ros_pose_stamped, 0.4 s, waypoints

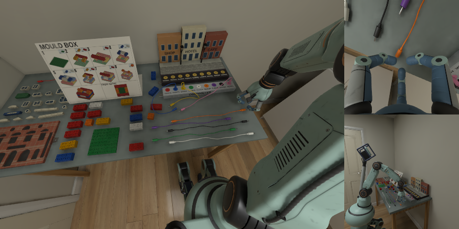R 351 -232 48, 0 0 -100, 100 2 0, 24, tips 0 -20 132, 17 10 133, -17 10 133. Base. Camera 51 202 552, 49 -6 -87, -12 -99 0
pose: {position: {x: 0.3514, y: -0.2322, z: 0.0483}, orientation: {x: -0.700, y: -0.714, z: 0.000, w: 0.001}}
gripper: {position: 0.0236}
thumb: {thumb_x: 0.0000, thumb_y: -0.0202, thumb_z: 0.1323}
index: {index_x: 0.0169, index_y: 0.0097, index_z: 0.1328}
middle: {middle_x: -0.0169, middle_y: 0.0101, middle_z: 0.1326}
base: {forward: 0.0000, left: 0.0000, turn_left: 0.000}

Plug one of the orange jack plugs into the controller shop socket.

pose: {position: {x: 0.3475, y: -0.2269, z: -0.0031}, orientation: {x: -0.684, y: -0.730, z: 0.000, w: 0.001}}
gripper: {position: 0.0239}
thumb: {thumb_x: 0.0000, thumb_y: -0.0203, thumb_z: 0.1327}
index: {index_x: 0.0167, index_y: 0.0096, index_z: 0.1329}
middle: {middle_x: -0.0171, middle_y: 0.0103, middle_z: 0.1328}
base: {forward: -0.0001, left: 0.0001, turn_left: 0.000}
